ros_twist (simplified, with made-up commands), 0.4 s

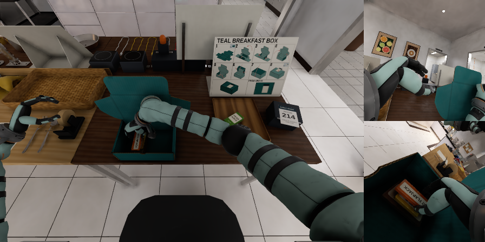R 421 199 826, 0 0 -100, -1 100 0, 29, tips 12 19 105, 17 59 106, 3 60 105. L 418 414 1018, 36 -91 -20, -81 -20 -55, 37, tips 13 -14 104, 18 -64 105, 4 -64 105. Base. Head 0 47. Camera 139 2 1351, 57 0 -82, 0 -100 0

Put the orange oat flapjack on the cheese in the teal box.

right_twist: {linear: {x: 0.000, y: -0.003, z: 0.000}, angular: {x: 0.00, y: 0.00, z: 0.00}}
right_gripper: {position: 0.014}
right_thumb: {thumb_x: 0.000, thumb_y: 0.000, thumb_z: 0.000}
right_index: {index_x: 0.000, index_y: 0.000, index_z: 0.000}
right_middle: {middle_x: 0.000, middle_y: 0.000, middle_z: 0.000}
left_twist: {linear: {x: 0.000, y: 0.000, z: 0.000}, angular: {x: 0.00, y: 0.00, z: 0.00}}
left_gripper: {position: 0.037}
left_thumb: {thumb_x: 0.000, thumb_y: 0.000, thumb_z: 0.000}
left_index: {index_x: 0.000, index_y: 0.000, index_z: 0.000}
left_middle: {middle_x: 0.000, middle_y: 0.000, middle_z: 0.000}
cmd_vel: {linear: {x: 0.000, y: 0.000}, angular: {z: 0.000}}
head: {pan: 0.00, tilt: 0.00}
